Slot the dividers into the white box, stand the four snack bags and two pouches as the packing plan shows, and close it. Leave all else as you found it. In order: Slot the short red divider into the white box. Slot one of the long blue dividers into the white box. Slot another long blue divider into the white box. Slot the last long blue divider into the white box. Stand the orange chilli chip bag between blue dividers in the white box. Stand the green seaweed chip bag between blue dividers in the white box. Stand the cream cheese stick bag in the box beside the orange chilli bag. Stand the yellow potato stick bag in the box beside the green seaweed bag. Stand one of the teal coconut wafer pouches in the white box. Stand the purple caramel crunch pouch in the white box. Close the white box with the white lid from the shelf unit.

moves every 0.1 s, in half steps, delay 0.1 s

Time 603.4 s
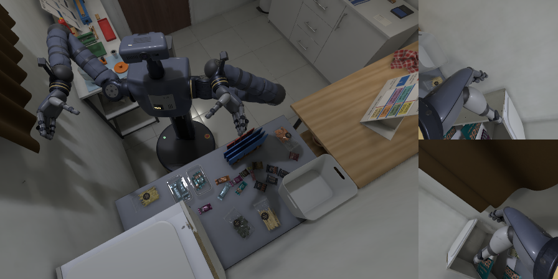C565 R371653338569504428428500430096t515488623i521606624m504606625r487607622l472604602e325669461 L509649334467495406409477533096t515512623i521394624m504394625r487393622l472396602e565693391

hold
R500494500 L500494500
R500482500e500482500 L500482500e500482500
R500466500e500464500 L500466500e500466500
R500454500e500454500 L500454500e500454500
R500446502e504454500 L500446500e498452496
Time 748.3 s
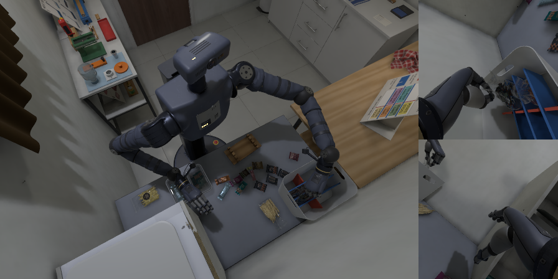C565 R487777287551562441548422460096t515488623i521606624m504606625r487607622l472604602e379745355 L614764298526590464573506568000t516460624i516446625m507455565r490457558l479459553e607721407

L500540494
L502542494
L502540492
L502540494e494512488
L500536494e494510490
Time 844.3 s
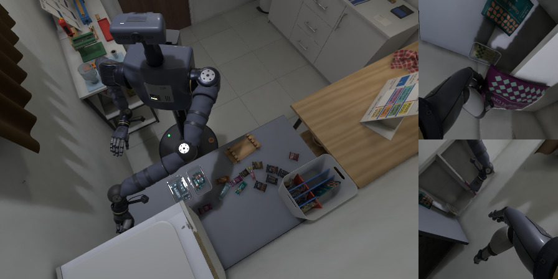C565 R372777361493562422504422438096t515488623i521606624m504606625r487607622l472604602e339736479 L408742245505517402511402484000t517463607i519449608m506456564r490459557l479459552e471702330

L494462510518500512500r499499499l500499499
L492452512520500514500r499499499
L492444514524498516500e496458498
Re500500500 L494438516528500517500r500499499e496446500
L492434516530500519500e494448504
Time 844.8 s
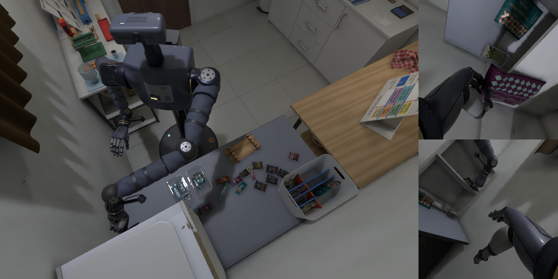C565 R372777361493562422505422438096t515488623i521606624m504606625r487607622l472604602e339736479 L406730249502536407523409465000t515461605i519447610m506455563r490458556l478458551e471692329

L492434516530498521500i503512491e488452506
L492436518530498519500t504492497e480460510
L494440520528496519500e478464508
L496446522528492521500
L501450528526488519500
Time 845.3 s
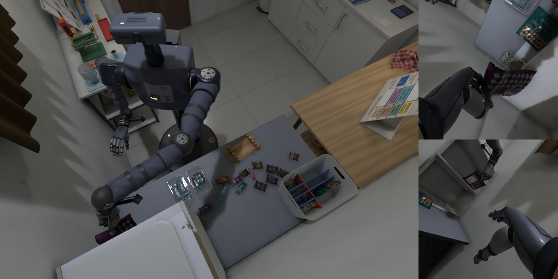C565 R372777361493562422504422438096t515488623i521606624m504606625r487607622l472604602e339736479 L404714254494560420540428443000t516463606i519447610m506455563r490457556l478458551e467682331

L507460532524486520500
L517468536522484520500
L529476539520480518500
L543484543516478516500
L557492549512478514500
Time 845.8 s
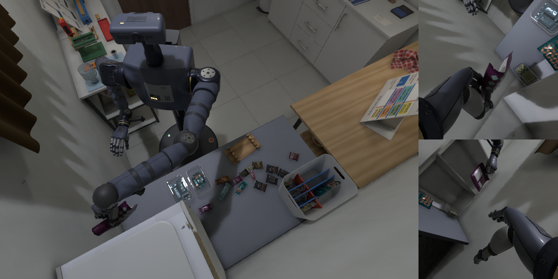C565 R372777361493562422504422438096t515488623i521606624m504606625r487607622l472604602e339736479 L407706263493573432558448437000t515463606i519447610m506455563r490457556l478458551e475681329

L569498553510478512500
L579502554508476512500e612530496
L585504554508476512500e614530506
L591506556508476510500e612528514
L595506556506476510500e611526524
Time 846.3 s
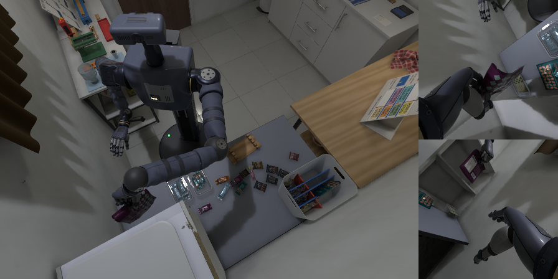C565 R372777361493562422505422438096t515488623i521606624m504606625r487607622l472604602e339736479 L428705279498578438577462449000t515463606i519447610m506455563r490457556l478458551e510691328

L595508556506476510500e607526532
L595510556506476510500e605524540
L595506554506476510500
L595508554506476508500
L595506552506476508500
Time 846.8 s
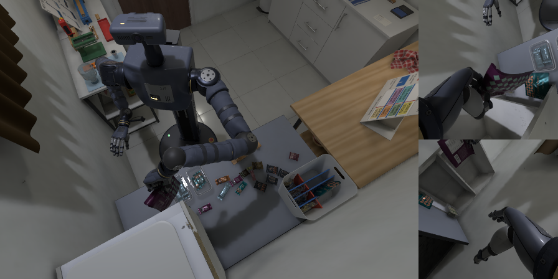C565 R372777361493562422505422438096t515488623i521606624m504606625r487607622l472604602e339736479 L451707292503581441589471464000t515463605i519447610m506455563r490457556l478458551e533696336

L595506550506476510500
L595508548506474510500
L597508544504472508500
L599508538502470508500
L599506532502468508500
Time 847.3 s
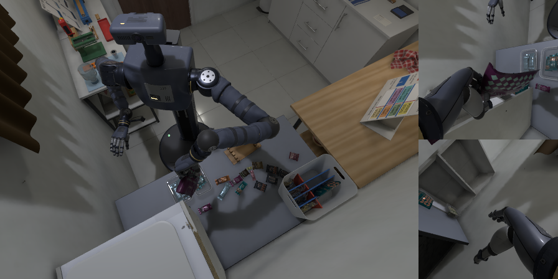C565 R372777361493562422505422438096t515488623i521606624m504606625r487607622l472604602e339736479 L480709306510584446597481488000t514462605i519447610m506455563r490457556l478458551e561698362

L599506528502468506500
L599506524500468506500
L600508520498466506500
L602508516498462504500
L600508514498462504500
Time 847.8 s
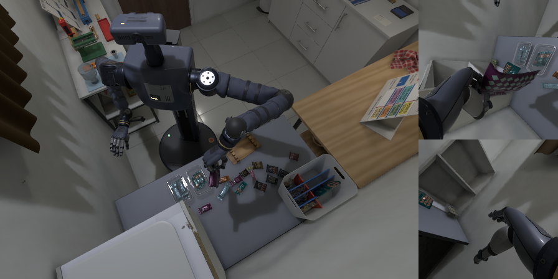C565 R372777361493562422505422438096t515488623i521606624m504606625r487607622l472604602e339736479 L507711313521585451597487519000t514462605i519447610m506455563r490457556l478458551e575691394

L600508512498464506500
L602508510498462506500e502464598
L604508510498462504500e496472584
L602506510498462504500e494478576
L602508512498462504500
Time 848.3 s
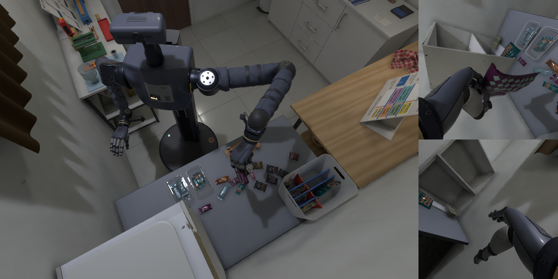C565 R372777361493562422505422438096t515488623i521606624m504606625r487607622l472604602e339736479 L532713316531585458587492548000t513462605i519447610m506455563r490457556l478458551e576683415

L600506510496462504500
L600508510496462504500
L598508508496462504500
L594508508498462504500
L590508506498462502500
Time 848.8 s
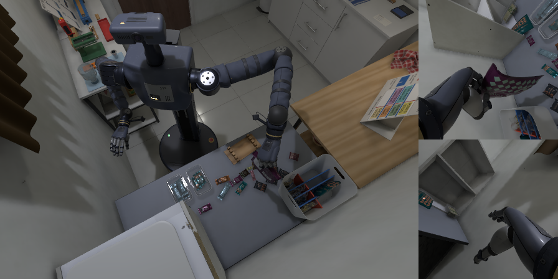C565 R372777361493562422505422438096t515488623i521606624m504606625r487607622l472604602e339736479 L560716319540586468565497576000t512462605i519448610m506455563r490457556l478458551e572678429

L586508504496462502500
L580506504496462500500e498498506
L576506502496462500500
L574508500496462500500
L570508501496462500500
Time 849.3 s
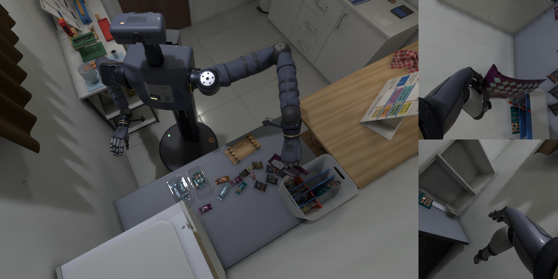C565 R372777361493562422505422438096t515488623i521606624m504606625r487607622l472604602e339736479 L583718321547586481535501594000t512462605i519448609m506455563r490457556l478458551e571676431

L568508499496462498500
L566508499498462498500
L566508499498462498500
L566506499496462498500
L566506499496462498500
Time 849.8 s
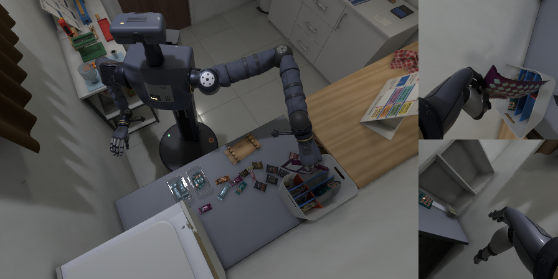C565 R372777361493562422505422438096t515488623i521606624m504606625r487607622l472604602e339736479 L602721322551586497500504600000t511462605i519448609m506455563r490457556l478458551e573675427

L566508499496462498500
L566508499496462498500
L566508499496462498500
L568506499498462500500
L566506499498464500500
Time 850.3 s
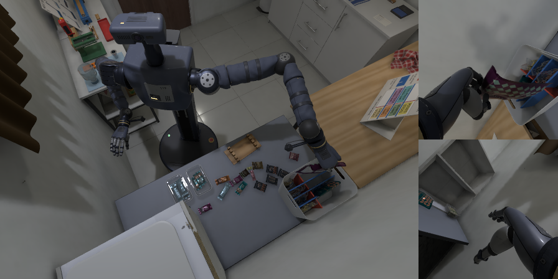C565 R372777361493562422505422438096t515488623i521606624m504606625r487607622l472604602e339736479 L622723322550586514462508592000t511462605i519449609m506455563r490457556l478458551e575679416

L562506499498466498500
L554506497498468498500
L546506499498472498500
L536504499498478498500
L528502499498484498500
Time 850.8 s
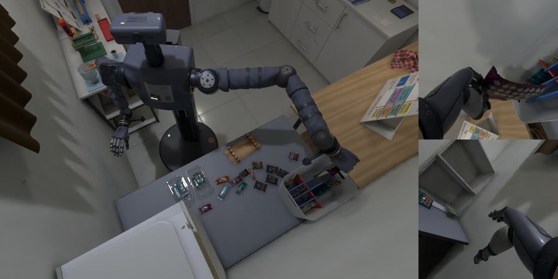C565 R372777361493562422505422438096t515488623i521606624m504606625r487607622l472604602e339736479 L636725322544586525438509578000t510462605i519449609m506455563r490457556l478458551e576684406

L518500500498490498500
L510498500500494498500
L504498502
hold
hold
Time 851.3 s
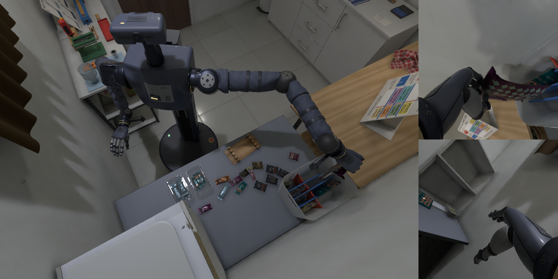C565 R372777361493562422505422438096t515488623i521606624m504606625r487607622l472604602e339736479 L641725322543586528431510572000t510462605i519449609m506455563r490457556l478458551e576687402

hold
hold
Lt509491497
L498498500
hold
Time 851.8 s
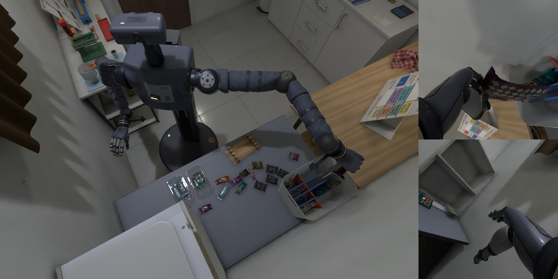C565 R372777361493562422505422438096t515488623i521606624m504606625r487607622l472604602e339736479 L641726322543586528432510572000t509462605i519450609m506455563r490457556l478458551e576687402

L498498502
hold
hold
hold
hold
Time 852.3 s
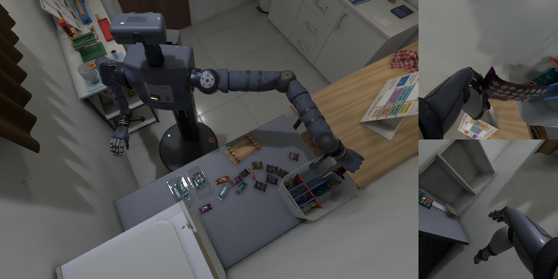C565 R372777361493562422505422438096t515488623i521606624m504606625r487607622l472604602e339736479 L640725323543586528432510572000t509462605i519450609m506455563r490457556l478458551e576686402

hold
L500514498
L500532498500498498500
L500550498502498496500
L500562496502498496500
